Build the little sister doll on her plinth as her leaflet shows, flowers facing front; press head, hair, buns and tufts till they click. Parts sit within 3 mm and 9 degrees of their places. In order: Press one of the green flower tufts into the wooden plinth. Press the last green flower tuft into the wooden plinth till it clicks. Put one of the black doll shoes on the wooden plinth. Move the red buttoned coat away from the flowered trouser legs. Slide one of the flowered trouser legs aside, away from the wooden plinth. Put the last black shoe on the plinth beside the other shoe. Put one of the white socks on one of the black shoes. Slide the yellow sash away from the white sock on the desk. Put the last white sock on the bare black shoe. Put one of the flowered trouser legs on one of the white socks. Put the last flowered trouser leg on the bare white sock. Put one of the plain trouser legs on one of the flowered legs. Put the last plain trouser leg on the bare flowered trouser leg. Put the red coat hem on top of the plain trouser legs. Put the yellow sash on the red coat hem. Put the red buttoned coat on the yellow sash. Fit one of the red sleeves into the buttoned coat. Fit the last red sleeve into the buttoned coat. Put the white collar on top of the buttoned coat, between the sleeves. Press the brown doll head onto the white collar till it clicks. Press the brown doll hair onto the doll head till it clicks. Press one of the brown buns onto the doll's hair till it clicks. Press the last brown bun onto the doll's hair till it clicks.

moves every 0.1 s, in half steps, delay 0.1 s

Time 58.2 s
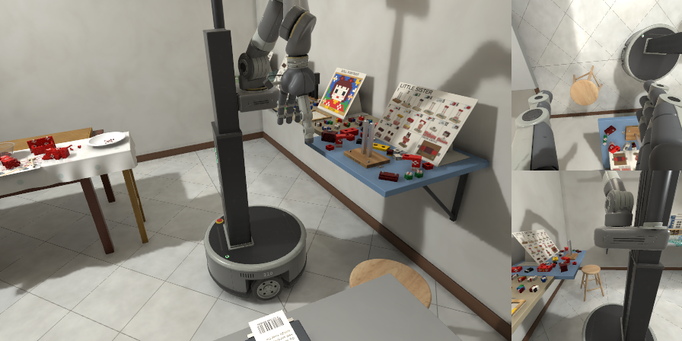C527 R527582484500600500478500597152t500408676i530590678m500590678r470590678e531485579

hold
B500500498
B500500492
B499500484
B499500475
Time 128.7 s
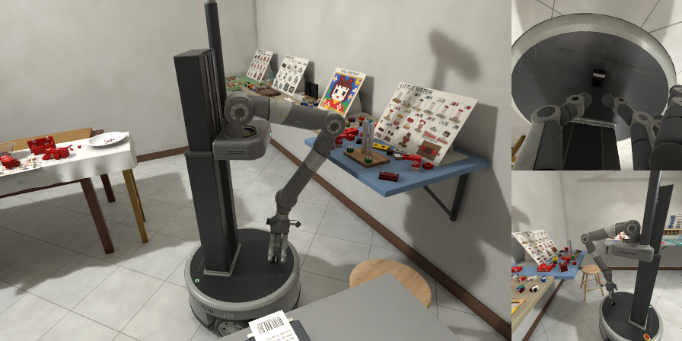C527 R507765566477597500501500400017t500479675i530623659m500519678r470618663e572612572

Rt500499500m500501500r500505496
Rt500490500m500510500
Rt500489500m500511500
hold
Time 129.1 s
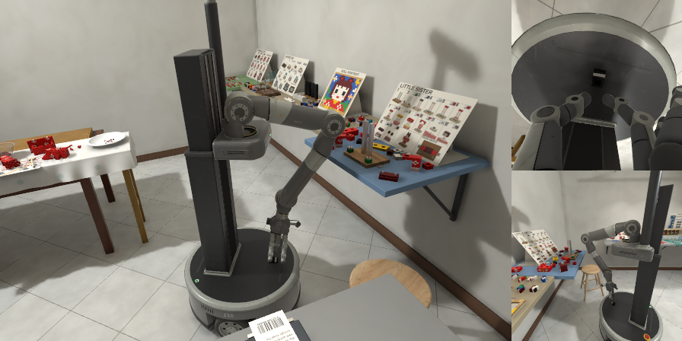C527 R506765566477597500501500400022t500476676i530625657m500522678r470623658e572612572

Rt500495500
Rm500502500
hold
R498508499499502497500
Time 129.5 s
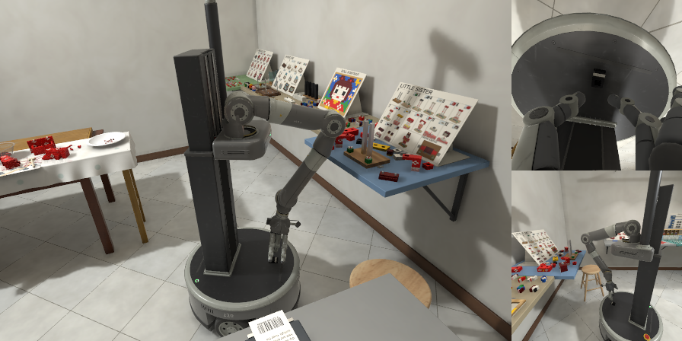C527 R506765566477597500501500400040t500467676i530625657m500531678r470624657e572612572

R492520498499506493500
R488530496499510488500
R488534496500512487500
R487538498500512487500
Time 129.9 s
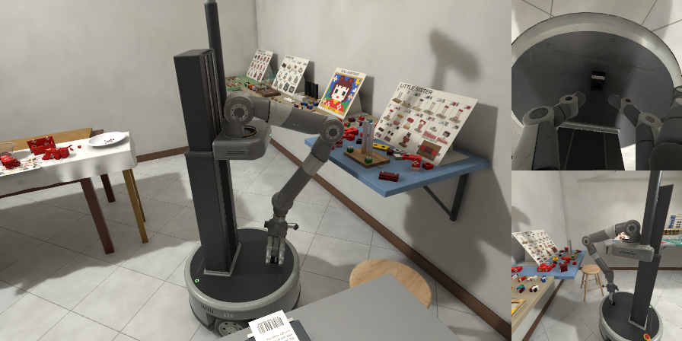C527 R505770566483598500496500400040t500467676i530625657m500531678r470624657e571617571

R489538499499510488500
R492536498499508493500e483540494
R498536499
R500532500
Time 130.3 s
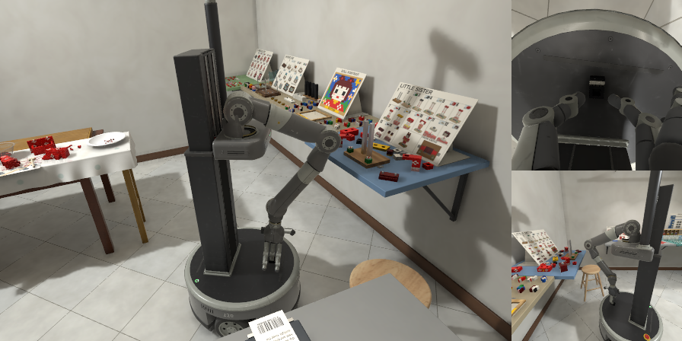C527 R503778565489599501488500401040t500467676i530625657m500531678r470624657e567627567

R500524500
R500518500
R500512500
hold
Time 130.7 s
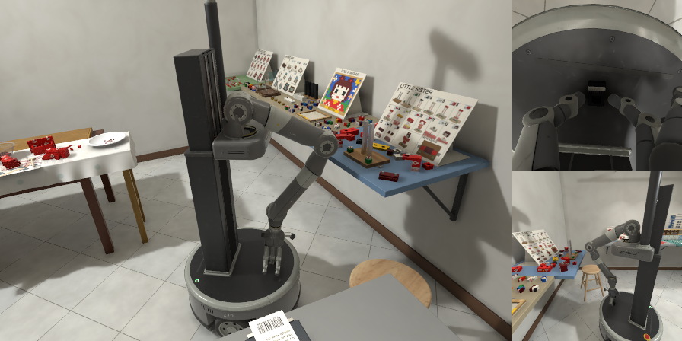C527 R503784565489599501489500401040t500467676i530625657m500531678r470624657e565632567

hold
R500500500m500499500
Rt500509500m500490500
Rt500501500i500499501m500497499
Rt500505499i500495505m500493498r500496503
